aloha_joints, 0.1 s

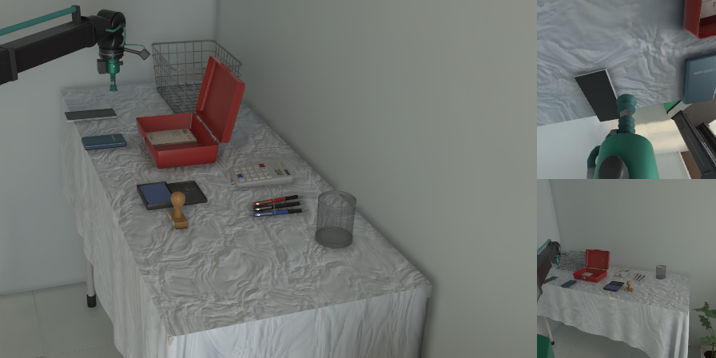R joints -84 92 266 264 0 -93 40, 149 1004 102, 0 0 -100, 70 -71 0, 40. Torso joints 524. Camera 1355 -732 815, -35 84 -43, 92 40 4
[-1.472, 1.614, 0.266, 0.264, 0.000, -1.618, 0.694, 1.00, 0.524]

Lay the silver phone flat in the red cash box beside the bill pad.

[-1.525, 1.607, 0.268, 0.265, 0.001, -1.612, 0.739, 1.00, 0.524]
